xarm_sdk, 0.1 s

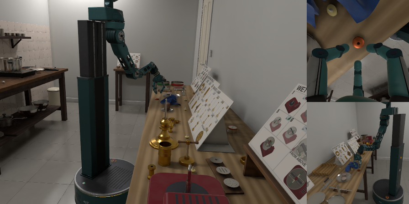R 184 503 75, 0 0 -100, -80 -60 0, 43, tips 0 -30 153, 26 15 152, -26 15 152. Base. Camera 1040 -1343 535, -42 87 -26, 89 44 4
arm.set_servo_cartesian([184.0, 503.4, 74.8, -179.9, 0.0, -53.4])
arm.set_gripper_position(249)
arm.move_thumb(0.0, -30.4, 152.8)
arm.move_index(25.8, 14.9, 152.4)
arm.move_middle(-25.6, 14.8, 152.3)
base.move(0.0, 0.0, 0.0)

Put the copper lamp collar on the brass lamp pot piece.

arm.set_servo_cartesian([183.0, 501.4, 41.4, -179.8, 0.1, -53.4])
arm.set_gripper_position(250)
arm.move_thumb(0.0, -30.9, 152.3)
arm.move_index(25.4, 14.3, 152.0)
arm.move_middle(-25.2, 14.2, 152.0)
base.move(-0.2, 0.0, 0.0)
